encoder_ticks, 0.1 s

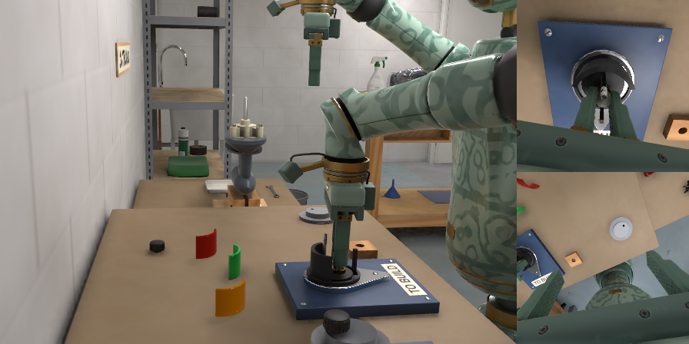R joints 134 11 -96 83 -96 118 -148, 443 -11 309, 0 0 -100, 0 -100 0, 110. L joints 123 66 -123 126 117 -90 87, 394 299 61, 0 0 -100, 6 -100 0, 17. Torso joints 298. Base. Camera 449 1120 375, 9 -97 -22, -100 -9 2
3572,2177,961,2997,960,3387,369,110,3445,2803,643,3484,3382,1029,3037,17,298,0,0,2048

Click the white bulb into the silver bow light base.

3572,2176,960,2994,960,3388,367,110,3434,2801,643,3482,3369,1039,3034,9,298,0,0,2048
